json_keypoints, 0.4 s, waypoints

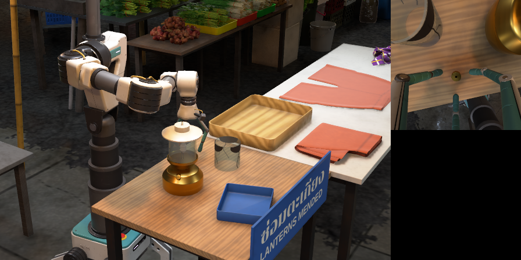R 381 29 46, 0 0 -100, -80 -61 0, 73, tips 0 -43 199, 37 22 199, -37 22 199. Base. Camera 1296 -1847 1092, -39 82 -42, 90 43 0
{"arm": {"points": [381.4, 29.3, 166.1, 418.5, 57.2, 46.0, 344.2, 0.6, 46.2], "thumb": [0.0, -42.7, 199.0], "index": [37.5, 21.7, 199.3], "middle": [-37.5, 21.7, 199.2]}, "base": [0.0, 0.0, 0.000]}

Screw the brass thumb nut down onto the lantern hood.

{"arm": {"points": [381.4, 29.0, 133.9, 418.2, 57.2, 13.8, 344.2, 0.1, 14.1], "thumb": [0.0, -42.0, 199.0], "index": [37.8, 22.6, 199.4], "middle": [-37.9, 22.3, 199.3]}, "base": [0.0, -0.1, 0.000]}
